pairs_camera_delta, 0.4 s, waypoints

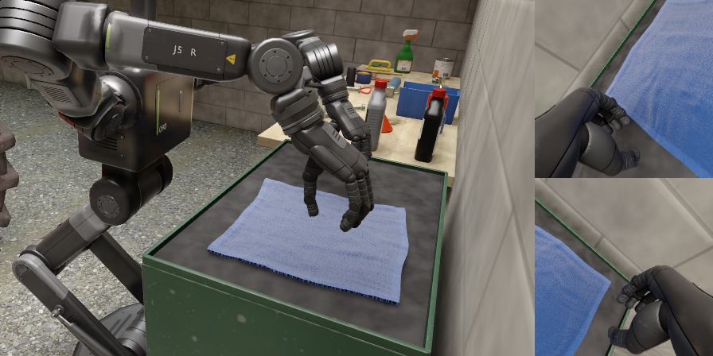R 93 49 630, -10 90 42, 95 21 -22, 34, tips 15 22 125, 21 71 126, 4 71 125, -12 71 122, -28 75 110. L 159 -30 953, -14 86 49, -71 -43 56, 34, tips 15 -22 125, 21 -70 126, 4 -71 125, -12 -71 122, -27 -75 109. Camera 438, 7 -91 -42

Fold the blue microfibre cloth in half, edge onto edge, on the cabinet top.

R: position x=+104 y=+83 z=+28 rotation rx=+0.2 ry=+0.7 rz=+0.6 grip=-6 thumb thumb_x=+0 thumb_y=+2 thumb_z=+0 index index_x=+0 index_y=-2 index_z=+0 middle middle_x=+0 middle_y=-2 middle_z=+0 ring ring_x=+0 ring_y=-1 ring_z=+0 little little_x=+0 little_y=-3 little_z=+0 | L: position x=+122 y=+56 z=-51 rotation rx=-1.0 ry=-15.0 rz=-10.1 grip=-6 thumb thumb_x=+0 thumb_y=-2 thumb_z=+0 index index_x=+0 index_y=+1 index_z=+0 middle middle_x=+0 middle_y=+2 middle_z=+0 ring ring_x=+0 ring_y=+1 ring_z=+0 little little_x=+0 little_y=+3 little_z=+0
